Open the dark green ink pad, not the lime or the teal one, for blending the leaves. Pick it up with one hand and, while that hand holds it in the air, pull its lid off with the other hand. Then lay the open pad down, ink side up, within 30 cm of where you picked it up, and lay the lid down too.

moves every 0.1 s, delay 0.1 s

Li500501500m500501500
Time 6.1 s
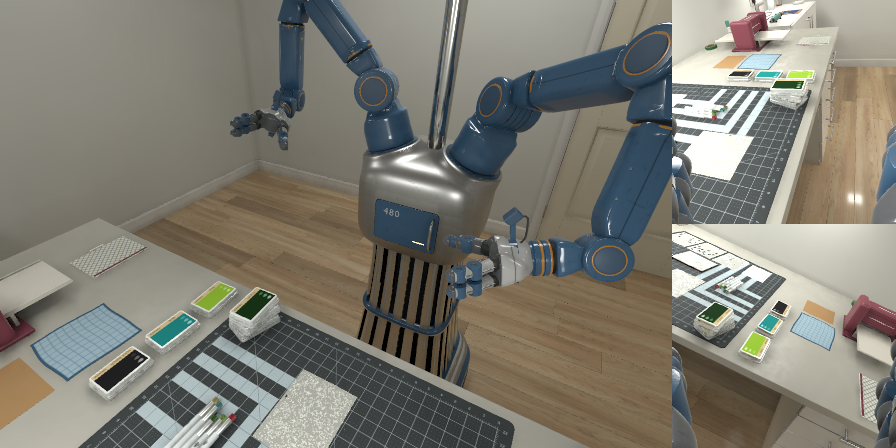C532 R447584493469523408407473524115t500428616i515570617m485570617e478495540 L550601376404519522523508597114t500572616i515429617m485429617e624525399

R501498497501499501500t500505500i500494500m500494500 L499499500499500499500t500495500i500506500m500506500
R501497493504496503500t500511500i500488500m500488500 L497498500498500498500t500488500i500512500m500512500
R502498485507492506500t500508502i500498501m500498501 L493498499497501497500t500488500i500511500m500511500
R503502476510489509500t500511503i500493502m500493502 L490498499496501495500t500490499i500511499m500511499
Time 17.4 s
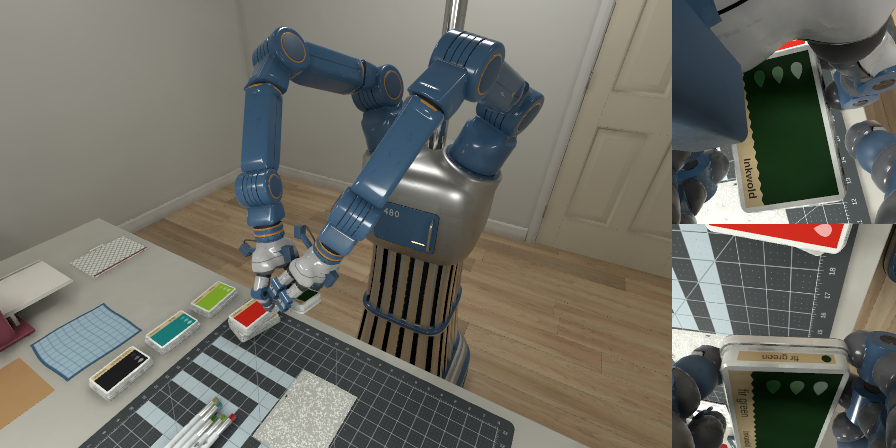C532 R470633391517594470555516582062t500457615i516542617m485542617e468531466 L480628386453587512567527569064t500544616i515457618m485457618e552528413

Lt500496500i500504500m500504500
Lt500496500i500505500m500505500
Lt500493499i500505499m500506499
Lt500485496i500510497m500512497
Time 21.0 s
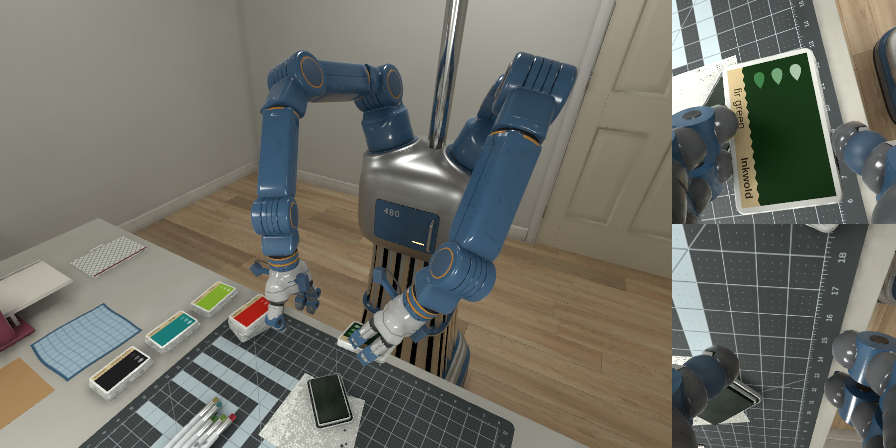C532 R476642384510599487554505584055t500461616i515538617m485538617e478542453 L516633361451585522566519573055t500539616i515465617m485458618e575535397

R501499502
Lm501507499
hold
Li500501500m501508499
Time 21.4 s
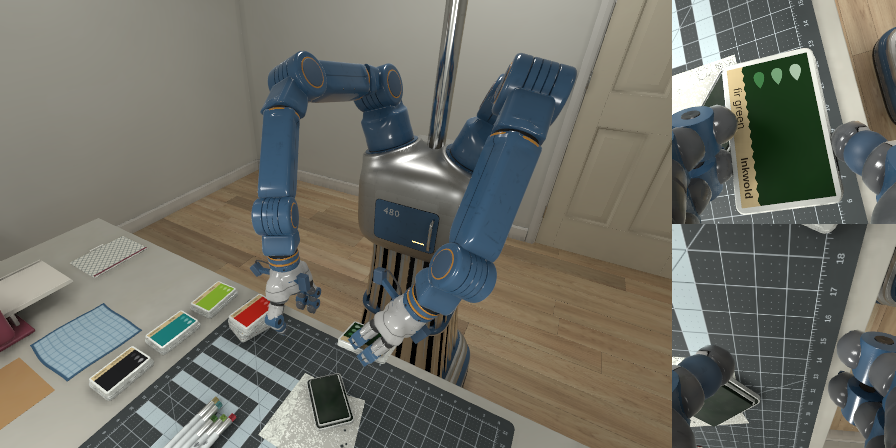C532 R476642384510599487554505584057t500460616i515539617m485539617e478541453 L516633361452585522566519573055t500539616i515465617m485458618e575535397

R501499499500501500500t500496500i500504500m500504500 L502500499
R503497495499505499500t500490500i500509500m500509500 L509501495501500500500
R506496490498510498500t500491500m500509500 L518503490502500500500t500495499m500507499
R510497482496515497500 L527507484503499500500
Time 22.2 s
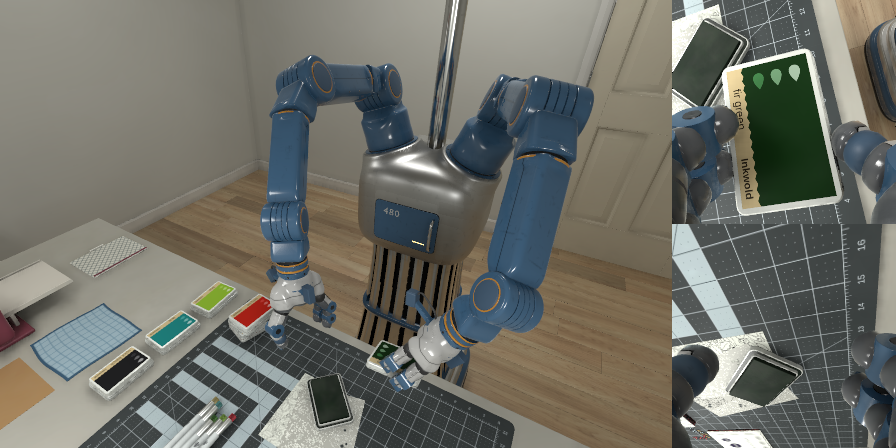C532 R484640370511596474583506556075t500450616i515548617m485548617e485545447 L532639351451583526565515575055t500539616i515465617m484458618e583547391

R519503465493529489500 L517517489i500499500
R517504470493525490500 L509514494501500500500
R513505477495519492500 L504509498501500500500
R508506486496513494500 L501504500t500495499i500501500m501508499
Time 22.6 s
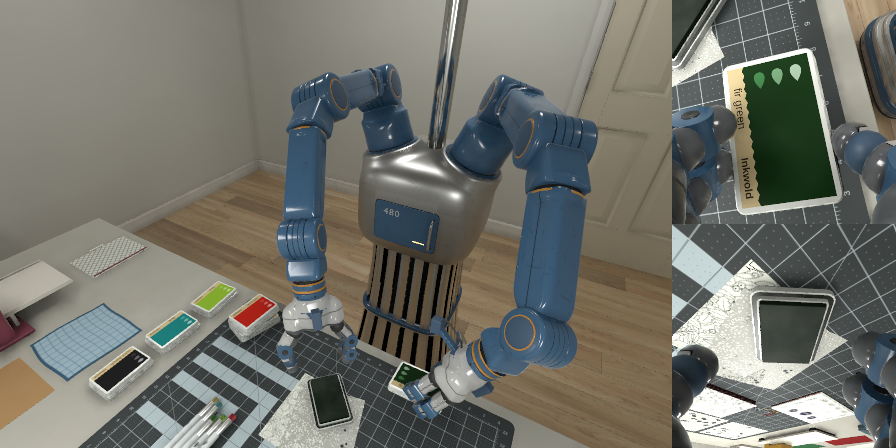C532 R491642356512591460598495518075t500450616i515548617m485548617e493553442 L539646346451582528565513575055t500539616i515464617m485458618e585556390

R504505492497508497500 Lt500493499i500502499m501509499
R502502497499503499500
Lt500494499
Lt500495499m501508499
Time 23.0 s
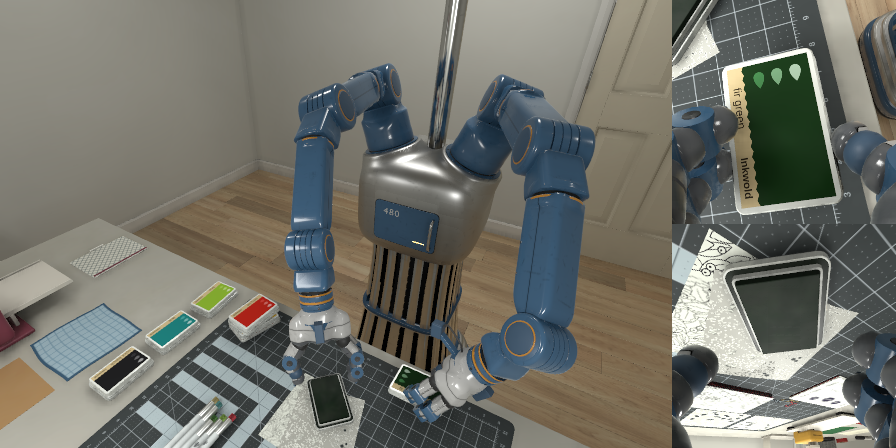C532 R493644352512589456599491508075t500450616i515548617m485548617e494555442 L539647346451582528565512575054t500539616i515466616m485458618e585557390

Lt500496499
R500501500 Li500499501m501507499
R501504498
R502509497
R503514495
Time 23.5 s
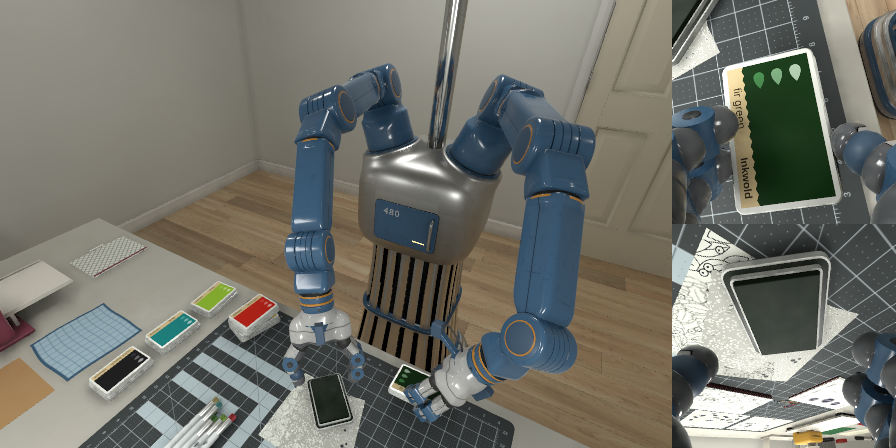C532 R493645352512589456599491508075t500450616i515548617m485548617e495558441 L539647346451582528564512575055t500539616i515465617m485458618e585556390

R503517495
R502516496
R501513497
R501509499
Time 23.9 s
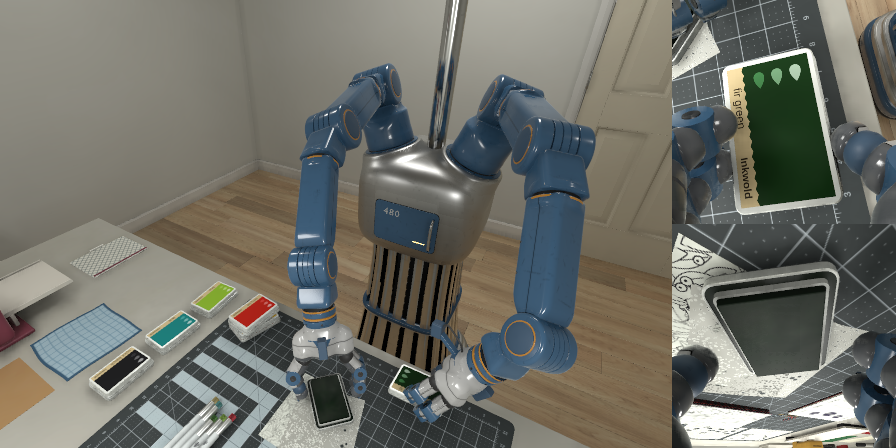C532 R494653350512589456599491508075t500450616i515548617m485548617e498567440 L539647346451582528564512575055t500539616i515465617m485458618e585556390

R500505500
hold
Lt500497500
hold
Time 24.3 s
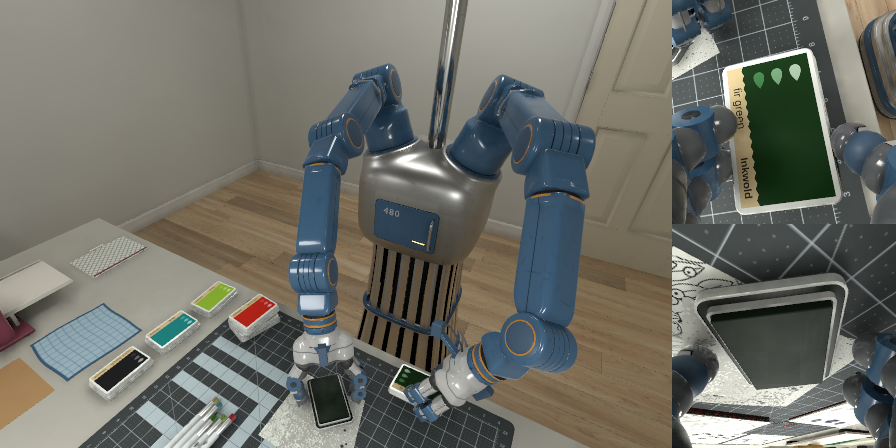C532 R494654349511589456599491508075t500450616i515548617m485548617e498569440 L539647346451582528564512575055t500539616i515465617m485458618e585556390

R501501501500500499500
hold
Ri500488500
Rt500502500i500490502
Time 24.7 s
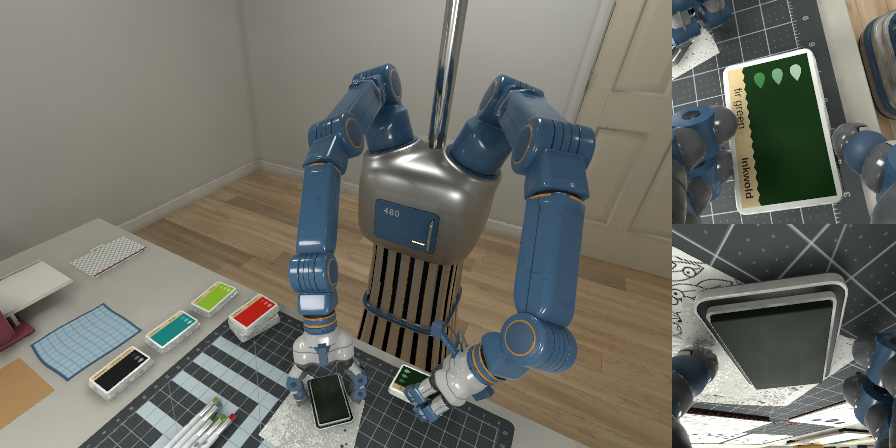C532 R494654349511589456599491508075t500450616i515548617m485548617e498569440 L539647346451582528564512575055t500540616i515465617m485458618e585556390

Rt500504500i500490502
Rt500505501i500490502
Rt500506501i500488500
Rt500505501i501488499
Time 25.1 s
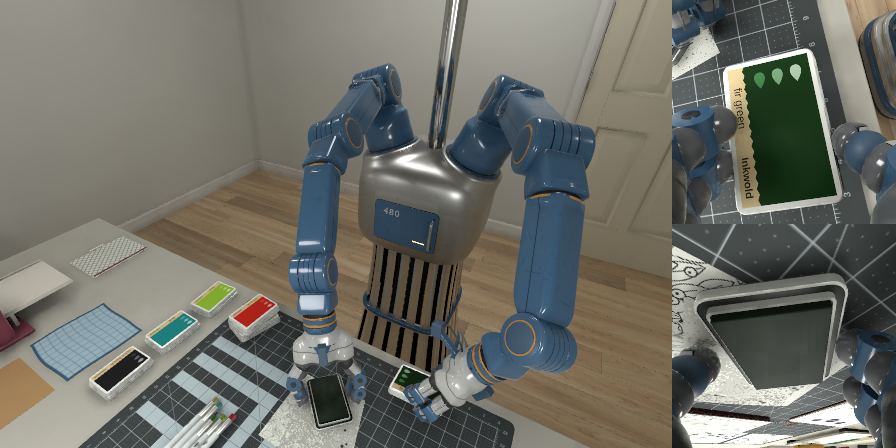C532 R494654349512589456599491508067t500453616i515537620m485548617e498569440 L539647346451582528564512575055t500540616i515465617m485458618e585556390

Ri501487498
Rt500501500i502486497
Rt500499499i502486496
Rt500498498i502485495
